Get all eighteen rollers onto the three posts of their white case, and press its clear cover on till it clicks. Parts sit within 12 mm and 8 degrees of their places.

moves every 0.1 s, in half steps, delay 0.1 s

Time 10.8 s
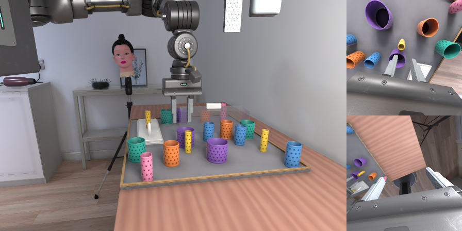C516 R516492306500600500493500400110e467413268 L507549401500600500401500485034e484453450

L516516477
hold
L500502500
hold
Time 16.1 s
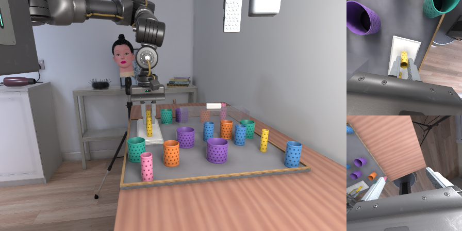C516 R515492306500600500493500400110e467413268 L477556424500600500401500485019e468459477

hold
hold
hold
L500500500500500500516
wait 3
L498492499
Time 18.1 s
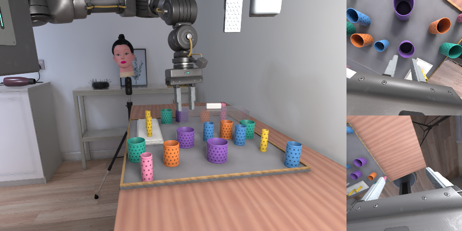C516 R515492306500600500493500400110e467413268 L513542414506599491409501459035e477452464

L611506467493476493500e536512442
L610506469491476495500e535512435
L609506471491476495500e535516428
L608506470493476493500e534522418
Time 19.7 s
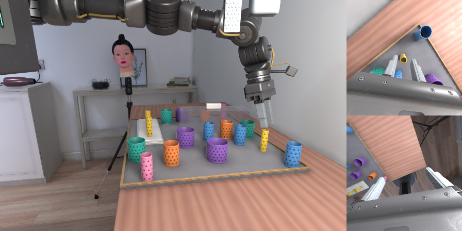C516 R515492306500600500493500400110e467413268 L568550399520596482434500425035e491471413

L501548498
L502536501
L500520500
hold
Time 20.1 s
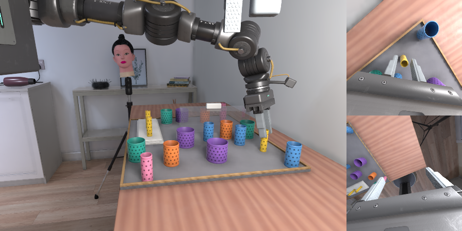C516 R516492306500600500493500400110e467413268 L568559399519597483434500425035e490478410

hold
hold
hold
L500500500500500500481
hold
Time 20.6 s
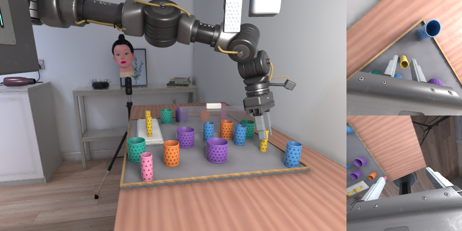C516 R516492306500600500493500400110e467413268 L568559399519597483434500425034e490478410

hold
hold
L499490502
L499474502
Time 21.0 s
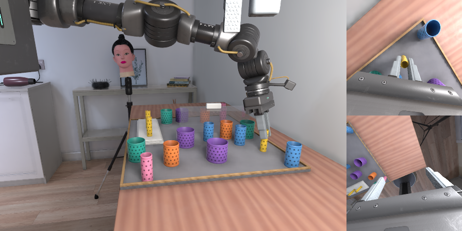C516 R516492306500600500493500400110e467413268 L568558399520597482434500425019e491477410

L489454510
L473436517
L461420530
L445420539e479426637
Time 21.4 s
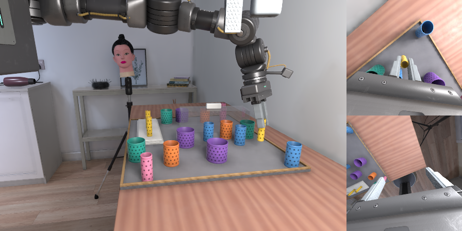C516 R516492306500600500493500400110e467413268 L564547402520596483434500425019e491465427

L431434547e467440634
L417460555e457468631
L411482561e450488624
L409490564
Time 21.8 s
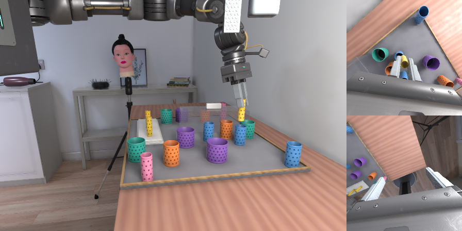C516 R515492306500600500493500400110e467413268 L546537414520596483434501425019e482457454

L406494565
L409490564
L407492563
L407492563
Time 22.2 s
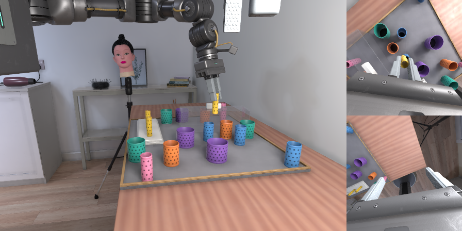C516 R515492306500600500493500400110e467413268 L529535426520596483434500425019e469456475

L407494563e426496574
L407496563e422498570
L407498563e418504565
L409500564e410506562
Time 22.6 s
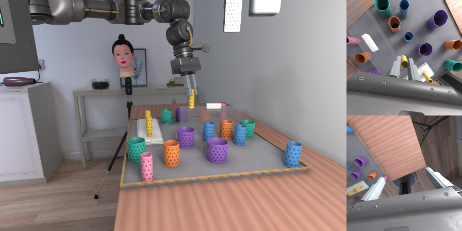C516 R515492306500600500493500400110e467413268 L511534439520596483434500425019e452457491

L410502562
L407508563
L410508562
L410512562
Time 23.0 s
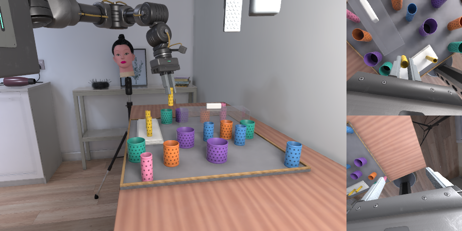C516 R515492306500600500493500400110e466414268 L489535454520596482434500425019e432460502

L411512561
L414512560e394516527
L424518552502500501500
L451526534
